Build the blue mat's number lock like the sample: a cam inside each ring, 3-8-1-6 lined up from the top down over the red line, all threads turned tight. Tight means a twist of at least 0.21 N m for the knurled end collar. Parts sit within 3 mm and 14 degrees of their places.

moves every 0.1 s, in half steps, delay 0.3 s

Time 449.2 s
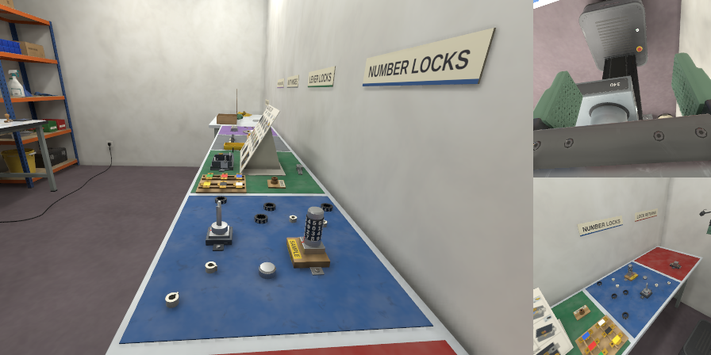C519 R448503260501600499503499400094e369433284

hold
B500500504
B500500514
B500500528
B500500542
R501500502 B500500554
B500500564
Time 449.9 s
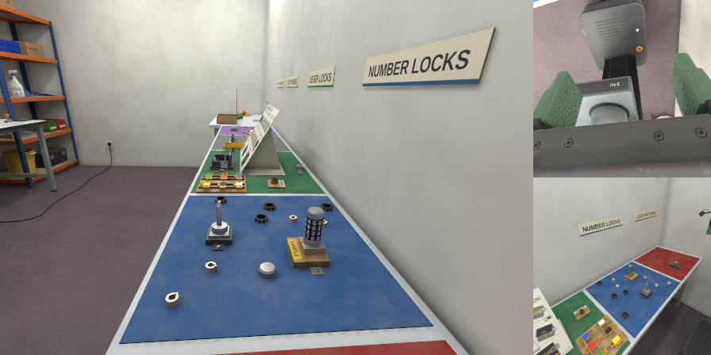C519 R449503263501600500505500400094e369433285

R499500503 B500500571
B500500576
B500500578
B500500578
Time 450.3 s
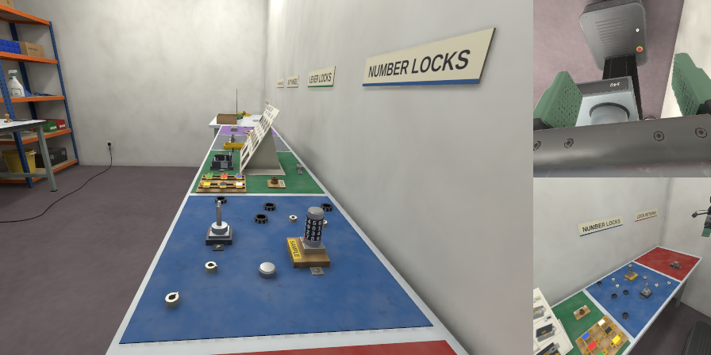C519 R451503277501600500518500402094e370433288

B500500575
B500500569
B500500560
B500500550
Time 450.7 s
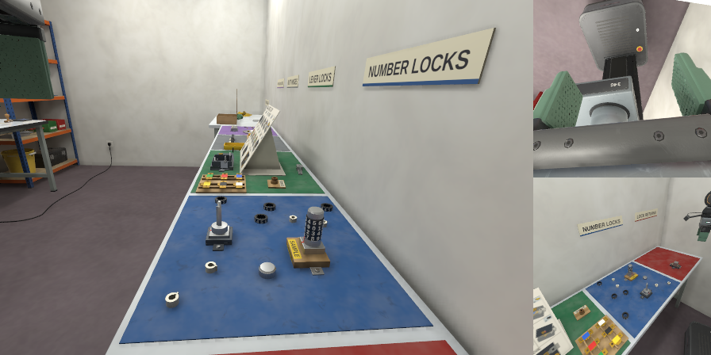C519 R450503305501600500542499409094e369433294

R502500499 B500500537
B500500523
B501500510
R501500497 B505500507
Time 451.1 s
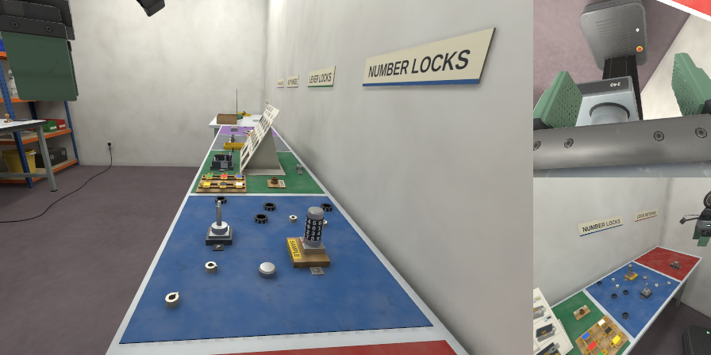C519 R445503322501600500557499418094e367433298

B514500513
B524501526
B534501538
R500500504 B543502546
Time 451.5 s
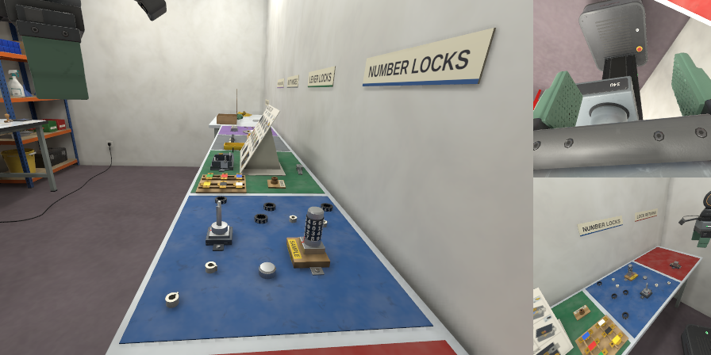C519 R445503325501600500560499420094e367433300

B552502554
B558503562
B563504567
B568505572
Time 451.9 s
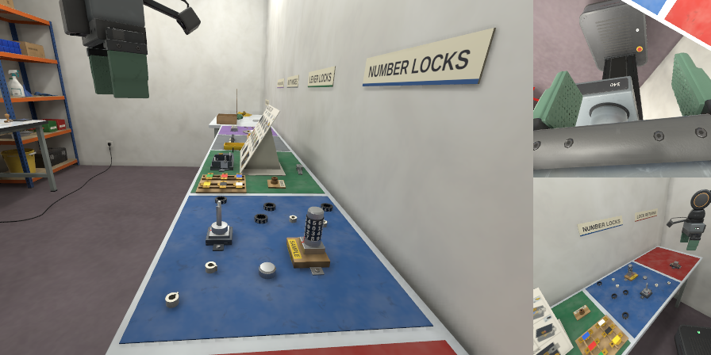C519 R452503347501600500569500427094e376433310

B570505573
B571505573
B570505573
B567505571
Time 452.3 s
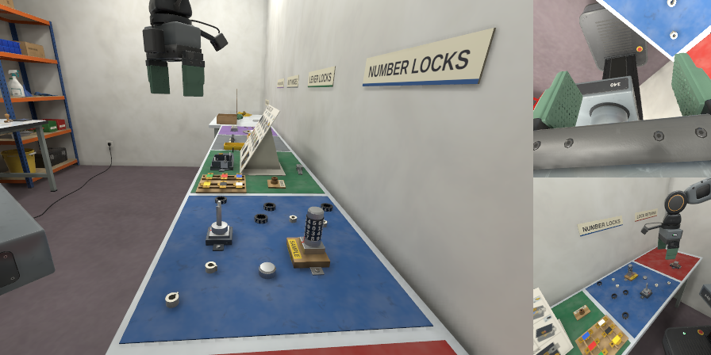C519 R458503386501600500582500443094e390433333

R498500501 B563504566
B558504559
B553503553
B544502545
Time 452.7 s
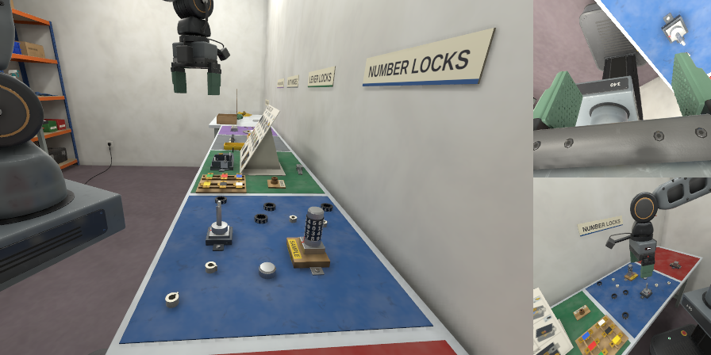C519 R456503427501600500592499461094e401433362

B535502535
R501498497 B525501527
B515501516
R503500496
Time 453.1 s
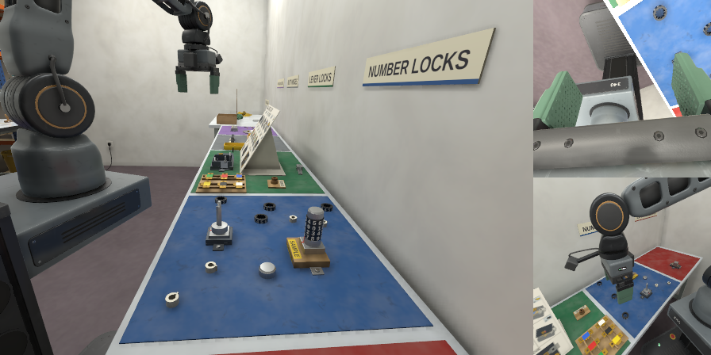C519 R449504456501600500597499476094e405433385

hold
hold
hold
hold
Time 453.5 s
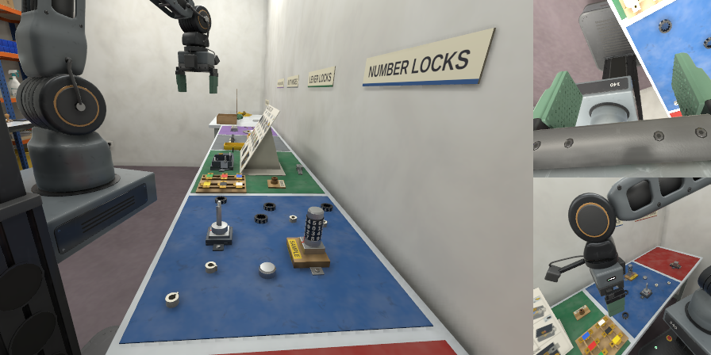C519 R447503463501600500598499479094e406433393

hold
hold
hold
hold
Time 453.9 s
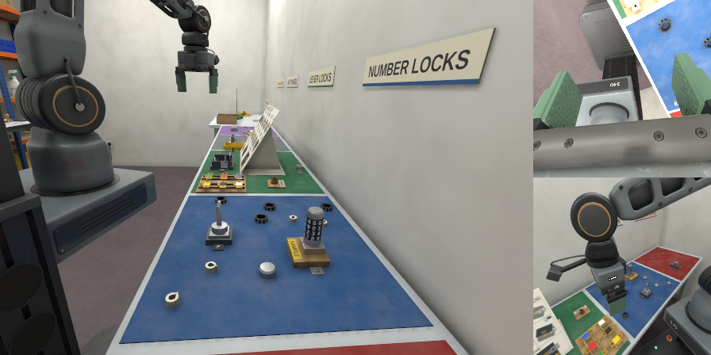C519 R447503463501600500598499479094e406433392

R510494481500506500460 B500500500
R521488459498512501460
R536496428499520503460
R546510409500526500460
